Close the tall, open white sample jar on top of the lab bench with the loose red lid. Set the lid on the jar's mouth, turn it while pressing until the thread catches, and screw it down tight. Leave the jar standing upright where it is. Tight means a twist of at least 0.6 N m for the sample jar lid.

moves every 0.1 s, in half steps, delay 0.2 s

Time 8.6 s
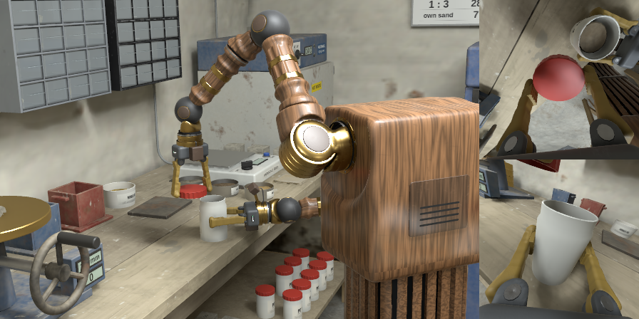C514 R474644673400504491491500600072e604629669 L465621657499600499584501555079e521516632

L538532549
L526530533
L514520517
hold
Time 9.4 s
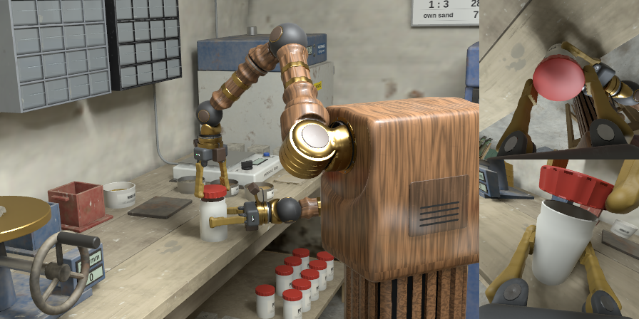C514 R474644673401504491491500600072e604629669 L476627673500600500572500569079e530523642

L503506500
L503510500
L501512499
L503512497
L502512496
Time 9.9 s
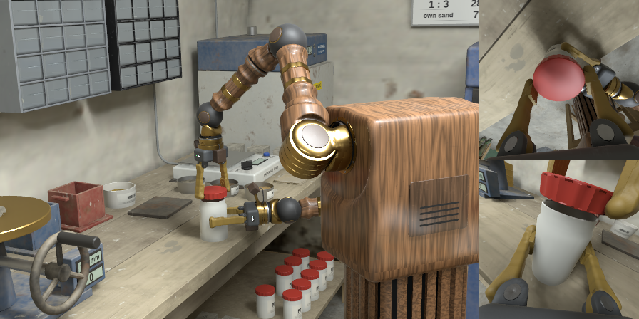C514 R474644673400504491491500600072e604629669 L476628674500600499572500569079e530524642

L502512496
L500512497
L500512497
L500512497
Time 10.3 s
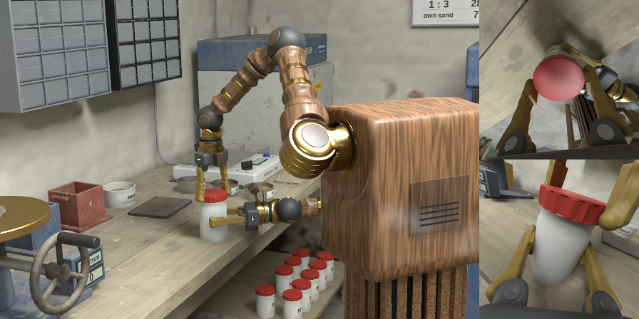C514 R474644673400504491491500600072e604629669 L477631674500600499572500569079e529525643

L502512496
L502512496
R504496496500500500500 L503498497
hold
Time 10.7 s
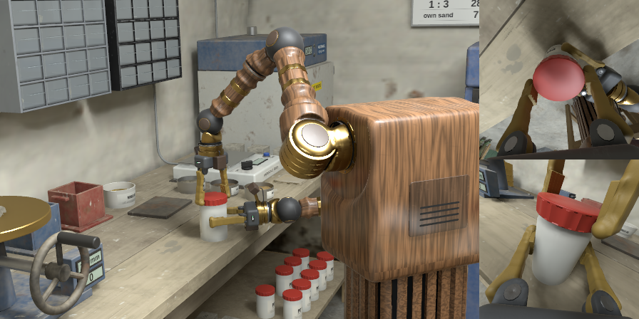C514 R474644673400504491491500600072e604629669 L476632673500600500572500569079e528525644

hold
hold
hold
L500498497
L500500497500502500490
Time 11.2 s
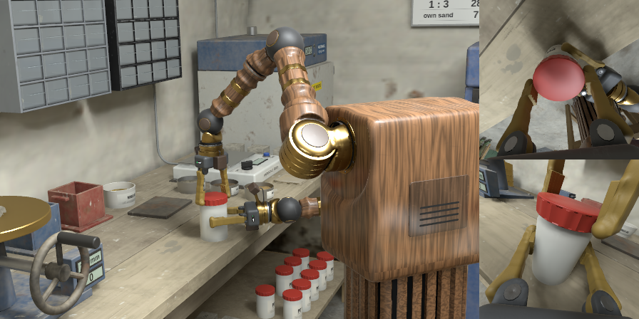C514 R474644673400504491491500600072e604629670 L477632673500600499572500569079e528525644

L500502497500514500500
L502504496500536500500
L502506496500570500500
L502506496500602500500
L502506496500624500500
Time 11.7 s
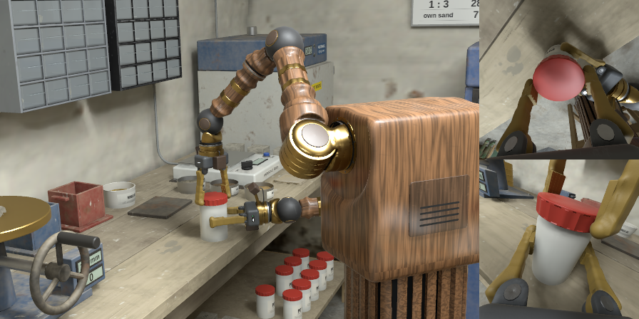C514 R474644673400504491491500600072e604629669 L477632673500600499577500564079e527525643

L503506497500634500500
L503506497500636500500
L503506497500638500500
L503504497501638499500
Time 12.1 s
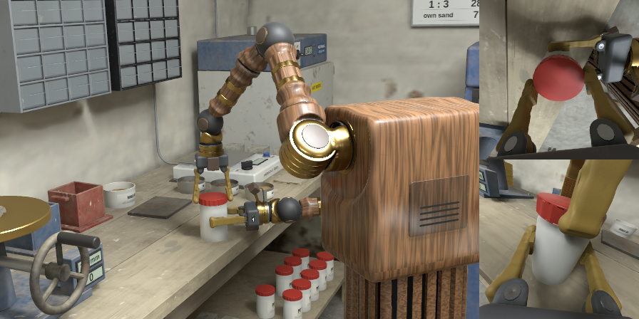C514 R474644673400504491491500600072e604629669 L476633673500600500600500506078e521522639

L504504496501638499500
L504506496501636499500
L504506496500636500500
L504504496500636500500
